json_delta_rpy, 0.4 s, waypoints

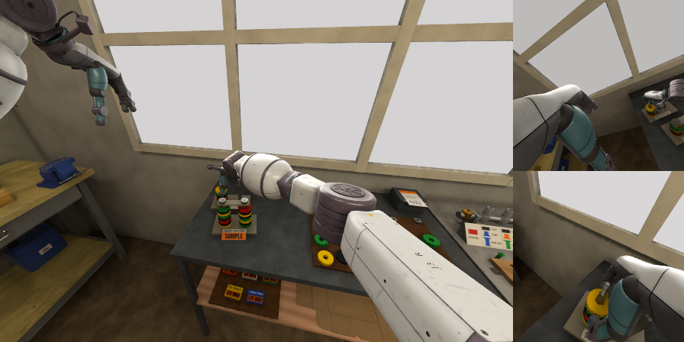R 908 265 94, -6 29 -96, 98 20 0, 39, tips 22 17 145, 22 99 146, 9 55 91. L 669 461 530, 0 0 -100, -99 -17 0, 119, tips 22 14 152, 30 -130 154, 6 -130 154. Base. Camera 172 9 661, 85 9 -52, 10 -99 0

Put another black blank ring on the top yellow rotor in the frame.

{"right": {"position": {"x": -0.1, "y": 0.1, "z": 14.8}, "thumb": {"thumb_x": 0.2, "thumb_y": -0.2, "thumb_z": 0.0}, "index": {"index_x": -0.1, "index_y": 0.1, "index_z": -0.1}, "middle": {"middle_x": 0.0, "middle_y": -0.2, "middle_z": 1.6}}, "left": {"position": {"x": 0.0, "y": 0.0, "z": -0.1}}, "base": {"forward": -0.1, "left": 0.0, "turn_left": 0.0}}
